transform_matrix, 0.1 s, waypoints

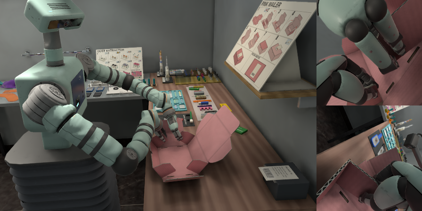R 420 95 45, 38 1 -93, 3 100 3, 0, tips 13 32 104, 18 41 105, 2 44 104. L 495 96 43, 38 1 -92, -10 99 -3, 0, tips 8 -34 104, 17 -42 105, 3 -43 104. Base. Camera 373 -977 688, 3 92 -40, 100 -5 -6
right matrix: -0.926 0.030 0.378 0.420 0.038 0.999 0.015 0.095 -0.377 0.028 -0.926 0.045; gripper: 0.000; thumb: 0.013 0.032 0.104; index: 0.018 0.041 0.105; middle: 0.002 0.044 0.104
left matrix: -0.919 -0.100 0.382 0.495 -0.103 0.995 0.012 0.096 -0.381 -0.028 -0.924 0.043; gripper: 0.000; thumb: 0.008 -0.034 0.104; index: 0.017 -0.042 0.105; middle: 0.003 -0.043 0.104
base: 0.000 0.000 0.000

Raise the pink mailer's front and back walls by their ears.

right matrix: -0.925 0.033 0.379 0.425 0.041 0.999 0.011 0.094 -0.379 0.026 -0.925 0.038; thumb: 0.013 0.030 0.104; index: 0.018 0.044 0.105; middle: 0.001 0.046 0.104
left matrix: -0.926 -0.100 0.364 0.493 -0.102 0.995 0.014 0.096 -0.364 -0.024 -0.931 0.037; thumb: 0.016 -0.065 0.086; index: 0.016 -0.021 0.093; middle: 0.004 -0.032 0.098
base: 0.000 0.000 0.001
